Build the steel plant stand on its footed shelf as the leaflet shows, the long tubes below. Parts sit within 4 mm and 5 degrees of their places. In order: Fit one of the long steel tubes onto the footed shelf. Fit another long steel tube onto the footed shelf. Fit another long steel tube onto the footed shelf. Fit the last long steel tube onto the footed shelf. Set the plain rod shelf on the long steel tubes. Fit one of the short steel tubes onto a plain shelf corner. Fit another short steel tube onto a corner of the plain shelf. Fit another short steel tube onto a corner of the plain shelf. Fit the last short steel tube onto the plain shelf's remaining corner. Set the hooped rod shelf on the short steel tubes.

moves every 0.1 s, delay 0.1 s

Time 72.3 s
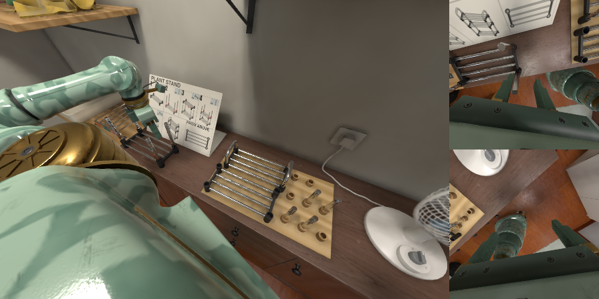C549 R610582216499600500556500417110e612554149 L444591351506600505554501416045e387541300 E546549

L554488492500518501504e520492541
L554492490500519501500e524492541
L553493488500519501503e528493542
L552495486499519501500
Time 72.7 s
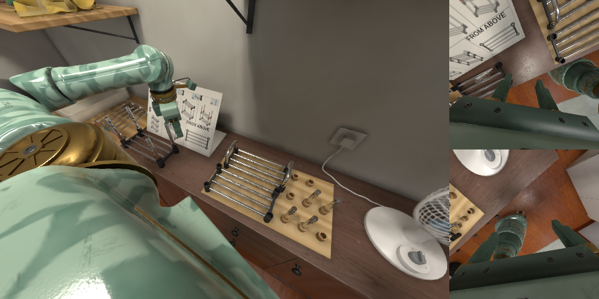C549 R610582216499600500556500417110e612554149 L464587348505600503532502405052e394537314 E546549

L550497485499519501504
L549498483499518501500
L549499480500518500500
L549501477500519500500
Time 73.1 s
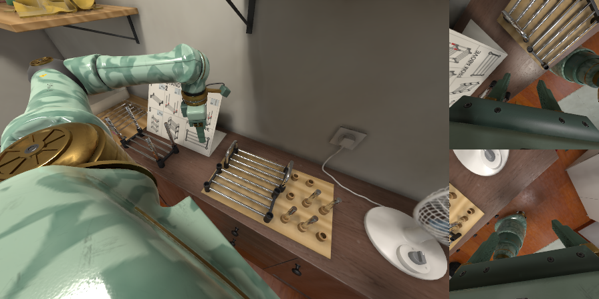C549 R610582216499600500556500417110e612554149 L489585339503600501501501400056e415534334 E546549

L547503474500519501500
L545507471500518501500
L543511467499518500500e554498519
L537520465499517500500
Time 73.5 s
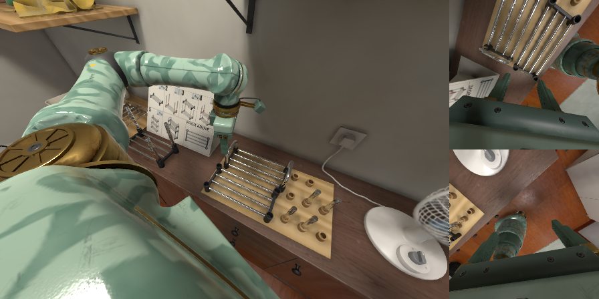C549 R610582216499600500556500417110e612554149 L506588329501600501476501403056e432534343 E546549

L529528466500515500500
L518533473500512500500
L509534482500509500500
L503528491499505500500
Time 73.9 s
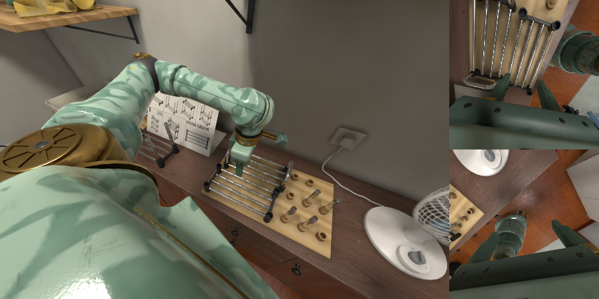C549 R610582216499600500556500417110e611554149 L517600316500600500457500410056e452538348 E546549

L501519497499503500500
L500509500
hold
hold
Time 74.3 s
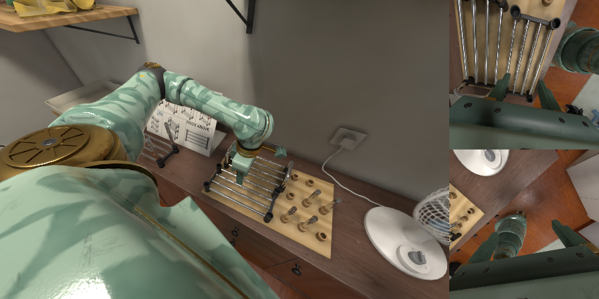C549 R610582216499600500556500417110e611554149 L518607315500600500453499412056e455543348 E546549

hold
hold
L500506500
L500514500
L500524499501500499500
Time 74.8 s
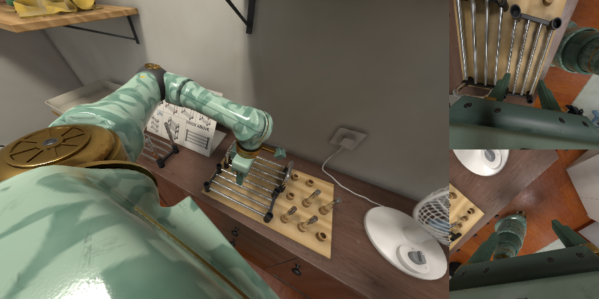C549 R610582216499600500556500417110e611554149 L518610315500600499453499412056e455545348 E546549

L500532499
L500536499
L500535500
L499528500
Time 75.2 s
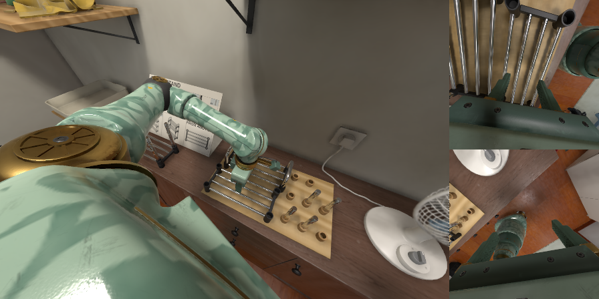C549 R610582216499600500556500417110e611554149 L518625314500600500453500412056e455553346 E546549

L499518500
L500508500
hold
hold
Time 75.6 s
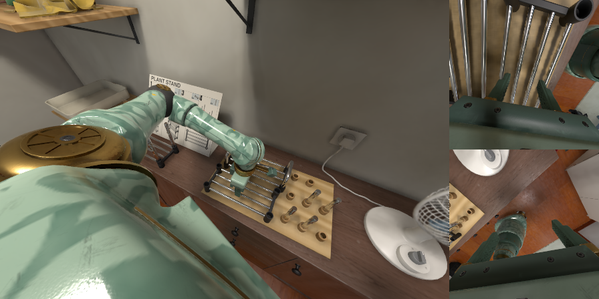C549 R610582216499600500556500417110e611554149 L518630314501600500453501412056e456556346 E546549

hold
L500504499
L500510499
L499514500
L499516500
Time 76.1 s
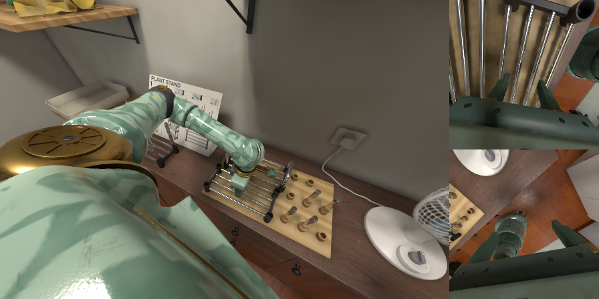C549 R610582216499600500556500417110e611554149 L518633314501600500453501412056e456558345 E546549

L500515500
L499512500
L500506500500500500500
hold
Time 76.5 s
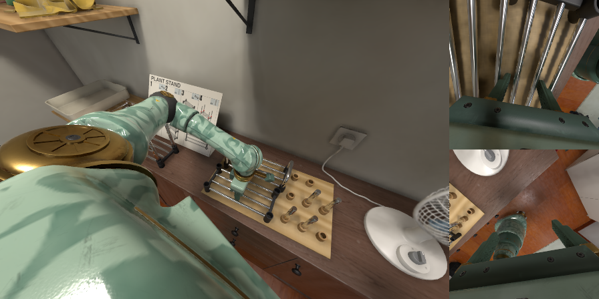C549 R610582216499600500556500417110e611554149 L518639314500600500453500412056e456561344 E546549

hold
L499499499500500500460
L499500499500500500460
L500500500500500500460
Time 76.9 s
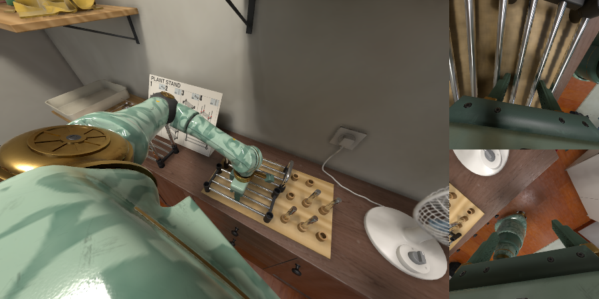C549 R610582216499600500556500417110e611554149 L518639314500600500453500412042e456561344 E546549

L500500500500500500490
L500500500500500500490
L500500500500500500490
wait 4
L500492500
L499482501
L495469506
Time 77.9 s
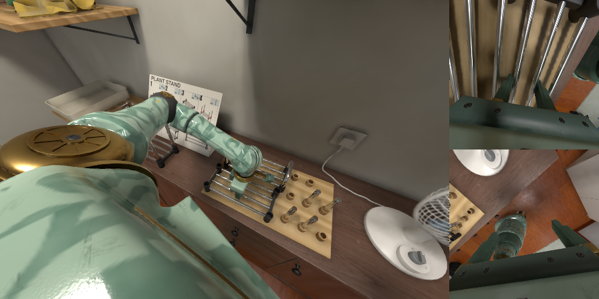C549 R610582216499600500556500417110e611554149 L518637314500600500453500412042e456559345 E546549

L490459512
L482457521
L475461528
L470466532
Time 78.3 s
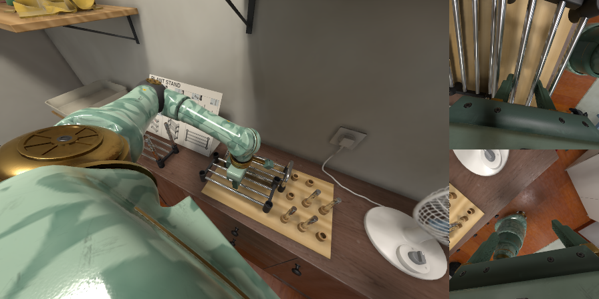C549 R610582216499600500556500417110e611554149 L512620321501600500453500412042e444548346 E546549

L467469532
L464470531500501500500
L461470530
L459470528
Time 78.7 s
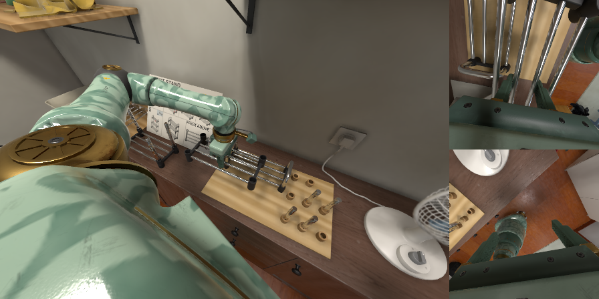C549 R610582216499600500556500417110e611554149 L498607335501600500452500412042e424540340 E546549

L458471525
L457471523
L457471522
L456471521500501501500
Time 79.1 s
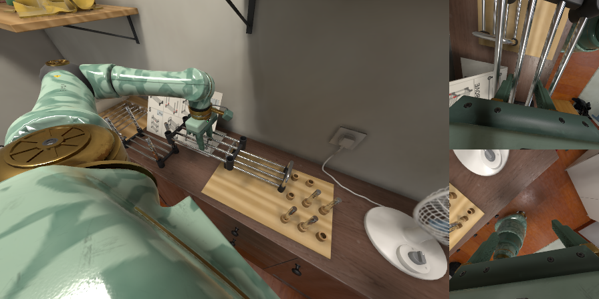C549 R610582216499600500556500417110e612554149 L480595345501600500452500412042e407535328 E546549

L454472519e473497473
L453472519e476500473
L453473518
L452475518500500500500
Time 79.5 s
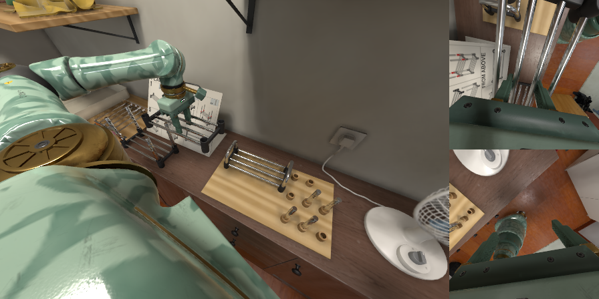C549 R610582216499600500556500417110e612554149 L461583353500600500451500413042e397534317 E546549

L451477517
L450480517501500500500
L449484518e490503483
L448493519e493505487
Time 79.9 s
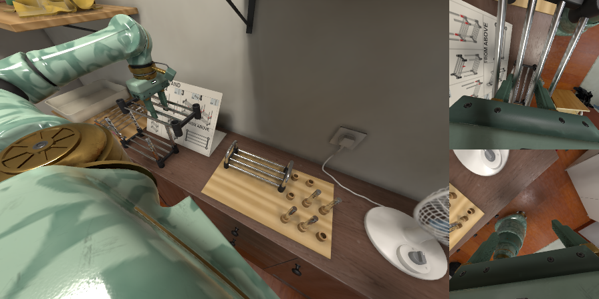C549 R610582216499600500556500417110e612554149 L443575360501600500451500413042e392533310 E546549

L450504518500500501500e494508489
L457518515
L467528512
L480527507
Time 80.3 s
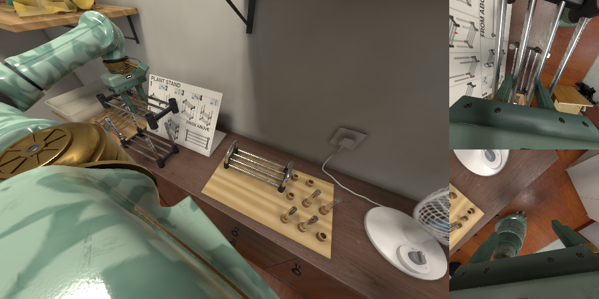C549 R610582216499600500556500417110e612554149 L421579368501600499450500413042e389538304 E546549

L492520503
L498511500
hold
L500499500500501500500
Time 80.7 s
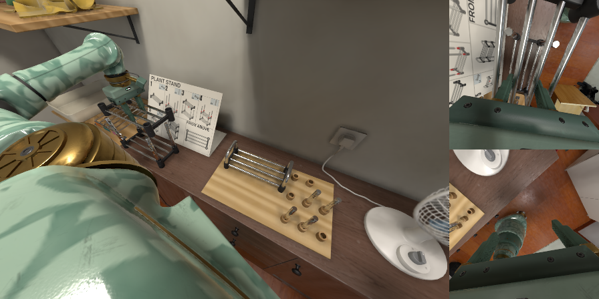C549 R610582216499600500556500417110e612554149 L418587369500600500450500413042e389540303 E546549

hold
hold
hold
hold
L490500504
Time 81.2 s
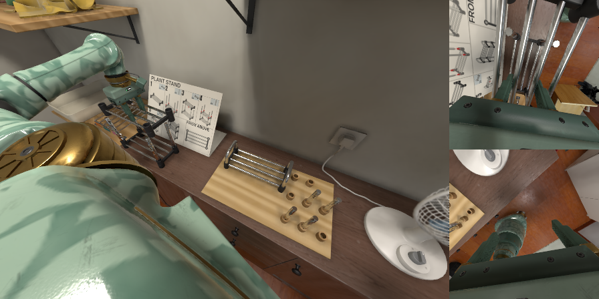C549 R610582216499600500556500417110e612554149 L418587370500600500450500414042e389540304 E546549

L481502509e501506501
L479504511501499500500
L482505510501499500500
L487506507
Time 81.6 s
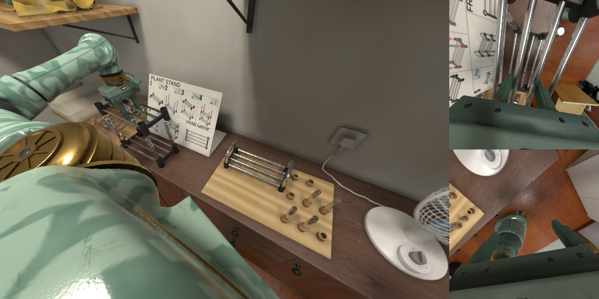C549 R610581216499600500556500417110e612553148 L410588373501600500450500413042e390541304 E546549

L492508504
L497508502
L499509500
L500509499
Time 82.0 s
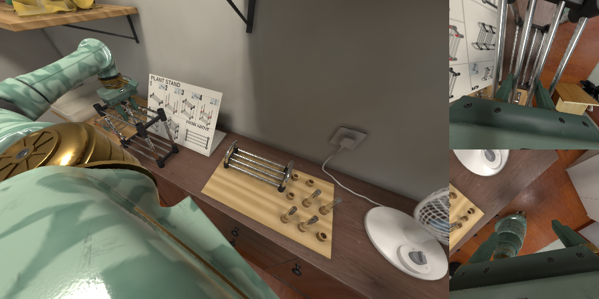C549 R610581216499600500556500417110e612553148 L407591375500600500450500413042e390542305 E546549

L500510499
L500510500
L500510500
L500510500e501505500
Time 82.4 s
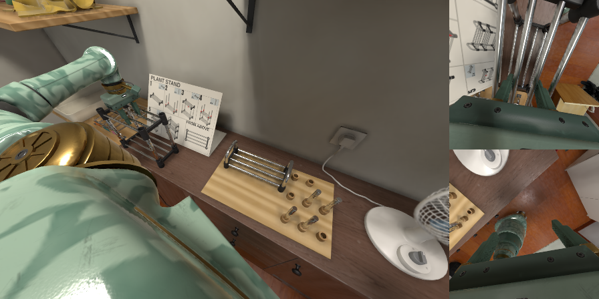C549 R610581216499600500556500417110e612554148 L407596375500600500450500413042e390543304 E546549

L500509499e501506501
L500505499
hold
hold
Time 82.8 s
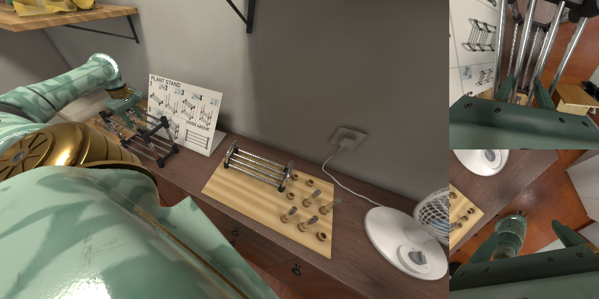C549 R610582216499600500556500417110e612554149 L407600375500600500450500413042e390545305 E546549

hold
hold
L499500500500500500515
L500499500
L500499500
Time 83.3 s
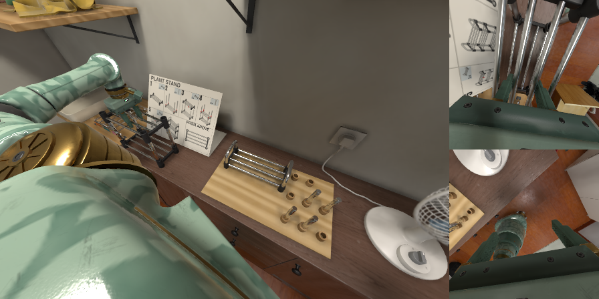C549 R610582216499600500556500417110e612554149 L407600375500600500450500413055e390545305 E546549

hold
hold
hold
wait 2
L500491500
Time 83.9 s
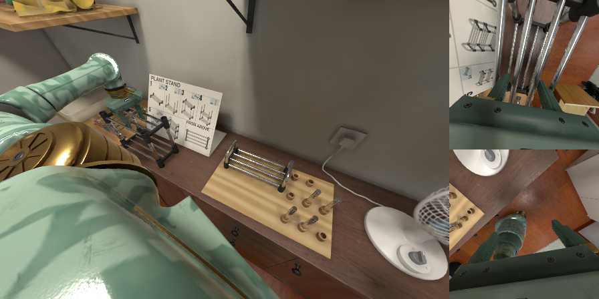C549 R610582216499600500556500417110e612554149 L407599375500600500450500413057e390545305 E546549

L500483500
L501478499500499500500
L504476498500498499500
L513470496500496499500
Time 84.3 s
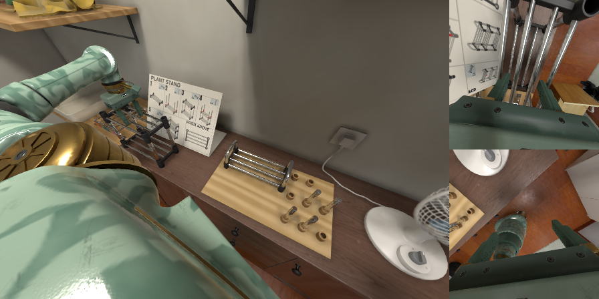C549 R610582216499600500556500417110e612554149 L408593375500600500451500413057e390543305 E546549

L524465493500494499500e501491503
L536468489500493498500
L546476487500492498497
L552484485499491498500
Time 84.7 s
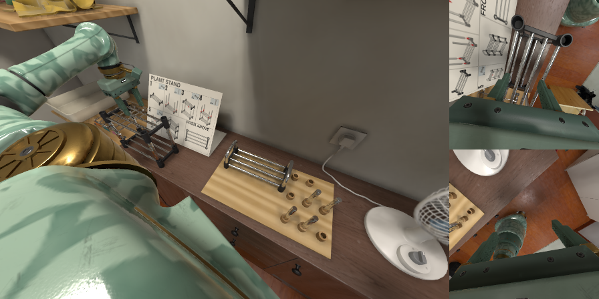C549 R610582216499600500556500417110e612554149 L420579371502600502459502409056e390537306 E546549

L554490484499490497500
L555495484499490497500e507496513
L555498484500489497496e510499517
L555499484500489497500e512498519
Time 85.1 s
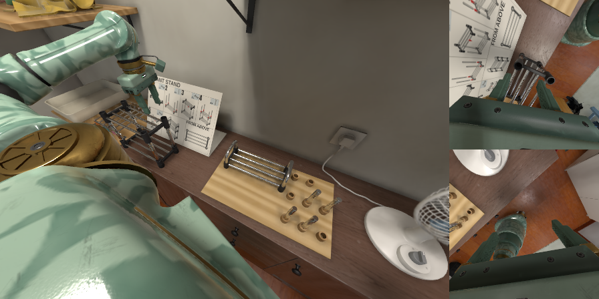C549 R610582216499600500556500417110e612554149 L443575365505600502473503404050e393534312 E546549

L555501483499489496500e515496521
L555502483499488496500e516500523
L554503482500488497496
L554503482500488497500
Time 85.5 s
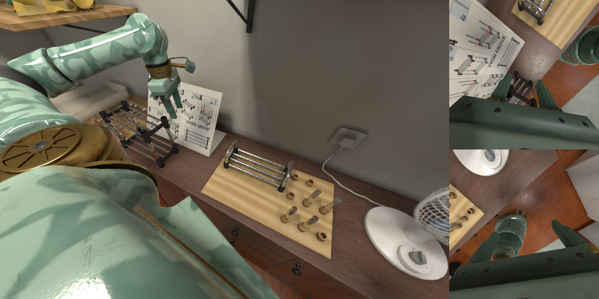C549 R610582216499600500556500417110e612554149 L463575358509600503488504401050e398534319 E546549

L554504481500488496497
L554504480500488496500
L553504479500487497500
L552505478500487497500
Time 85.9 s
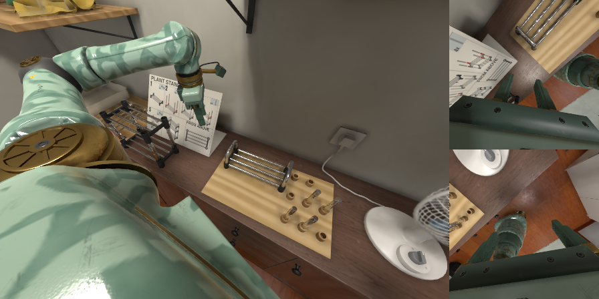C549 R610582216499600500556500417110e612554149 L489577349512599506509505401043e415534334 E546549

L551505476500488496496
L549505474500488496500
L548505472500488497500
L547506469501488497500
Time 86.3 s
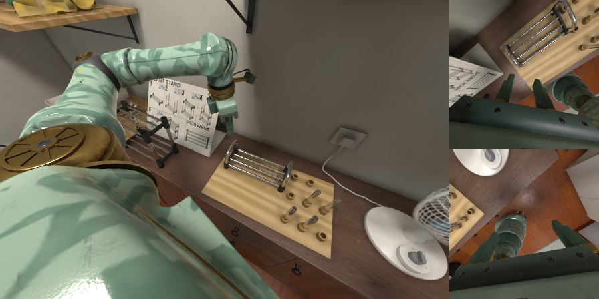C549 R610582216499600500556500417110e612554149 L511580339515598509527504404039e435536344 E546549

L546506467501488497500e553497514
L543506465500488497500
L541507463500488497500
L538508461500489497500
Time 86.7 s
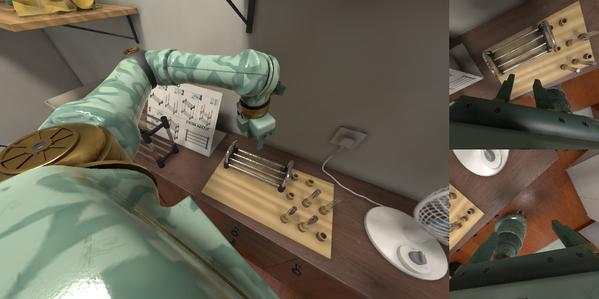C549 R610582216499600500556500417110e612554149 L530582324517598513544504410039e459534348 E546549

L536510459500490497500
L534513458500490497500
L532517458500490497500
L529522460501491497500e552510483
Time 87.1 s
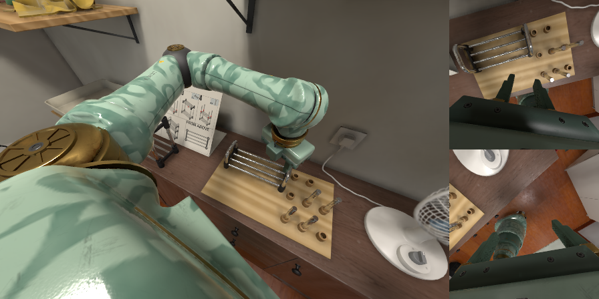C549 R610582216499600500556500417110e612554149 L544586309518597515556502417039e478533346 E546549

L526528463500492497500
L520534471500493498500
L513536480500494498500
L506530490500496498500
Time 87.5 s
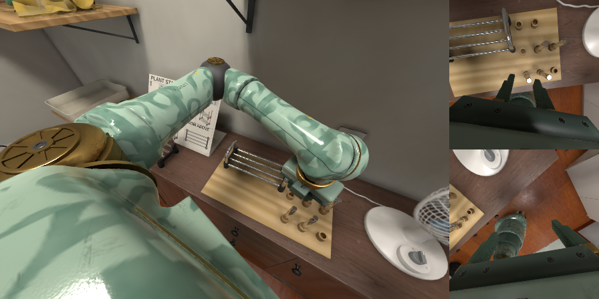C549 R610582216499600500556500417110e611554149 L556600292519596519567501426039e500541337 E546549

L502521497500498499500
L500511500
hold
L499500501
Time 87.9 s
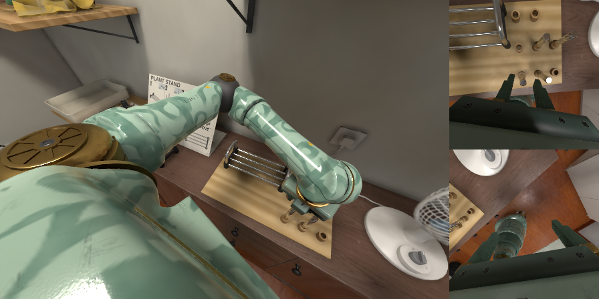C549 R610582216499600500556500417110e612554148 L557608290520596519569500428039e501545336 E546549

hold
hold
hold
L500507500
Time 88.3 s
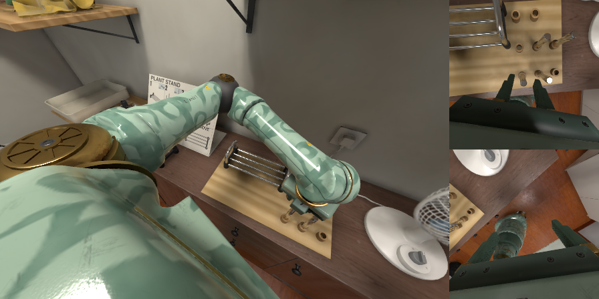C549 R610582216499600500556500417110e612554149 L557608291520596519569500428039e501545336 E546549

L500516500500500500493
L500525500
L499531499500500500497
L499528499
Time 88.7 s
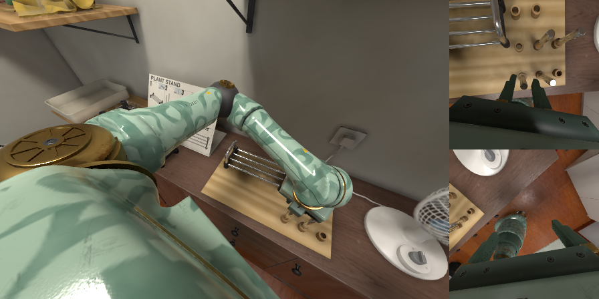C549 R610582216499600500556500417110e612554149 L557614291520596519569500428032e501550335 E546549

L499519500e496518496
L500509500e497511498
hold
hold
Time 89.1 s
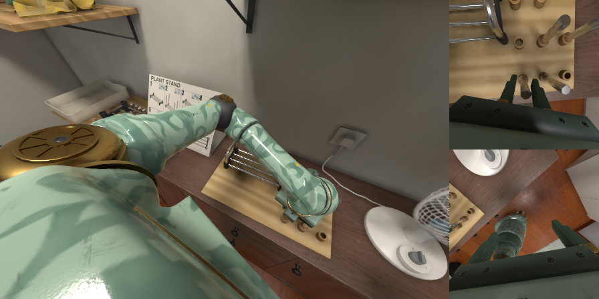C549 R610582216499600500556500417110e612554149 L557623291520596519569500428030e500557334 E546549

L500499500500500500470
hold
hold
hold
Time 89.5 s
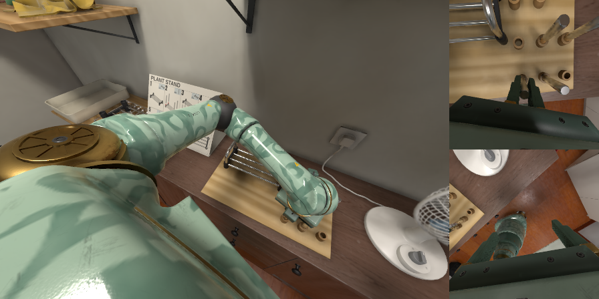C549 R610582216499600500556500417110e612554149 L557623291520596519569500428015e500557334 E546549

hold
hold
L499492500
L499483500
L499477500
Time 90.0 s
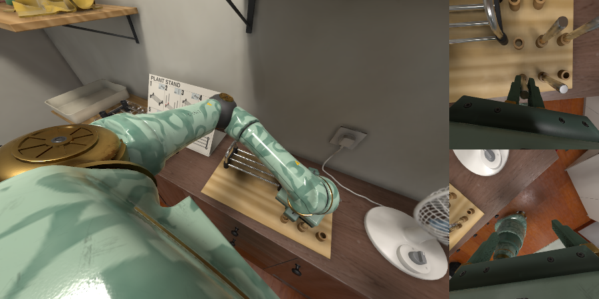C549 R610582216499600500556500417110e611554149 L557621290520596519569500428015e500556334 E546549

L498474502500499500500
L494468509500497500500
L488463517500495500500
L482464527500494500500
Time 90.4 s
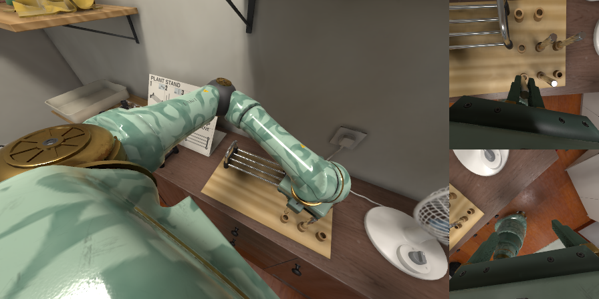C549 R610582216499600500556500417110e611554149 L554607294520596520572500431015e497544338 E546549

L478467536500494500500
L475473541500493501500
L473478544500492501500
L471481544500492501500
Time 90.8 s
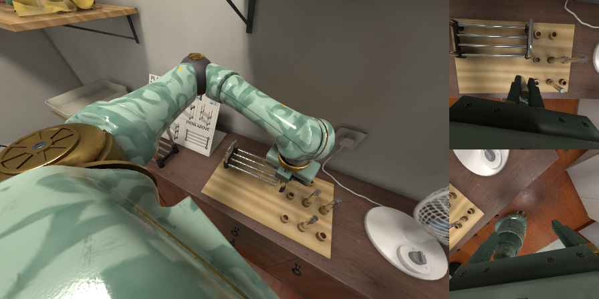C549 R610582216499600500556500417110e612554148 L546596308518596521578500437015e485537344 E546549

L469483544500492500500e448494509
L467484543501492500500e449497505
L465485542501491501500
L462486539500491501500
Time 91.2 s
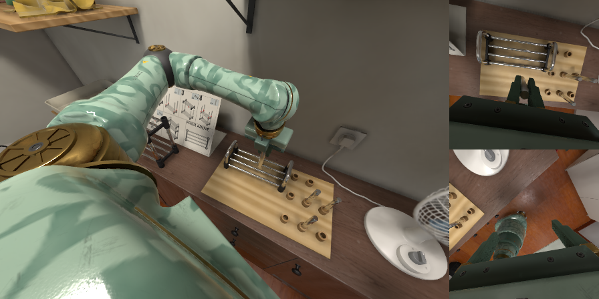C549 R610582216499600500556500417110e612554148 L531588329515596523585500448015e458533348 E546549

L461487538500491500500
L459487536501490500500
L456487534501490501500
L455488531500490501500
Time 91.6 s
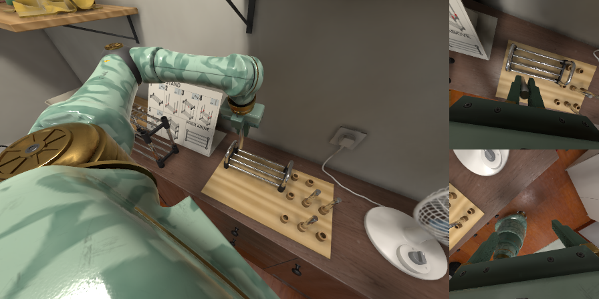C549 R610582216499600500556500417110e612554148 L515583343512596525591499459015e441532346 E546549

L454488529500490500500
L453488528500490500500
L452488527500490501500
L452488526500490501500
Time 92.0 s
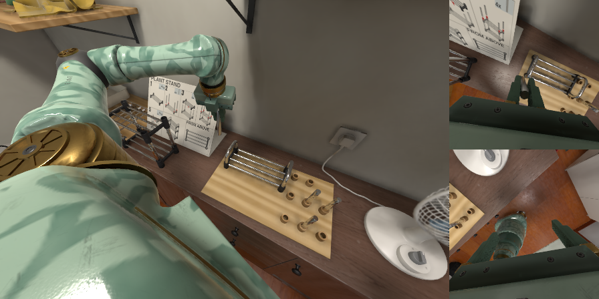C549 R610582216499600500556500417110e612554149 L493577357508596526597499474015e417533336 E546549

L451488524501490501500
L451488523501490500500
L450488523500490500500
L450489522500490501500
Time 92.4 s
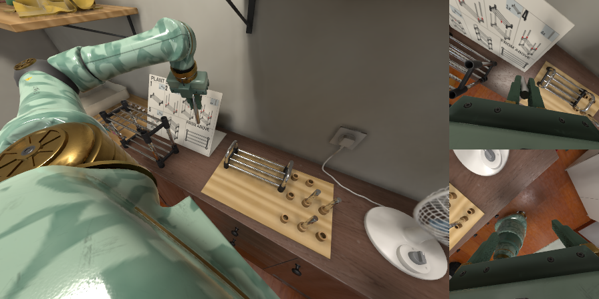C549 R610582216499600500556500417110e612554149 L472572368504596527599499489015e404535325 E546549

L450489521500490501500e481507482
L450489520500490501500
L450489520501490500500
L449490520501491501500
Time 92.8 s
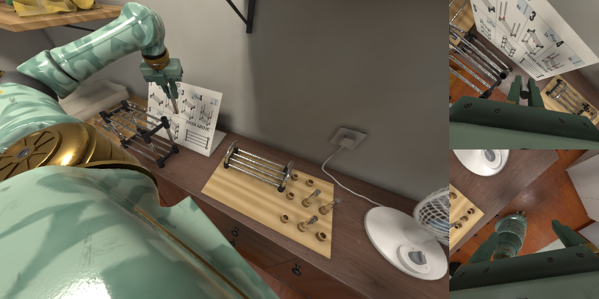C549 R610582216499600500556500417110e612554149 L450567376500596527600499504015e397537317 E546549

L449489520500491501500e493504491
L449489520500491501500e496504494
L450490520501491500500e497503495
L450490520501492500500e499501499
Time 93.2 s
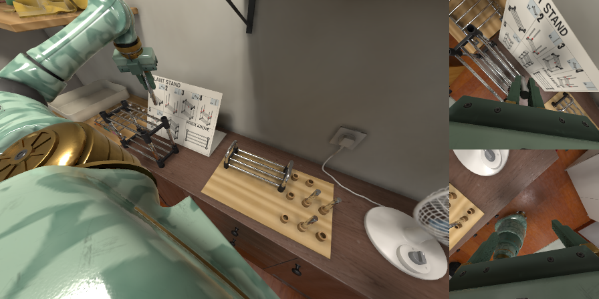C549 R610582216499600500556500417110e612554149 L431563384496596527599500515015e395538314 E546549

L449490521501492501500e501500501
L449491521501492501500e504498507
L450492521500493501500e507498510
L451492522501493501500e509497514
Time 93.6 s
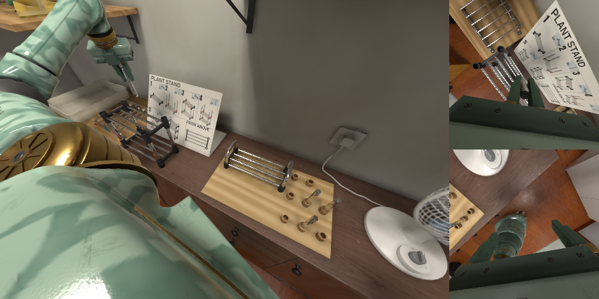C549 R610582216499600500556500417110e612554149 L406559394493596526596499528015e396538316 E546549

L452494522501494501500
L458500520501495501500
L467505516501496502500
L482508510501497502500
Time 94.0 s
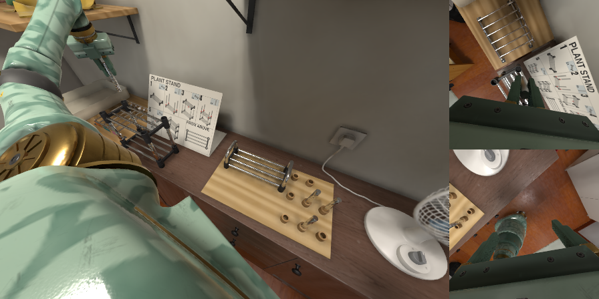C549 R610582216499600500556500417110e612554148 L387560402491596525594499535015e401535322 E546549

L494510505
L499507502
hold
hold
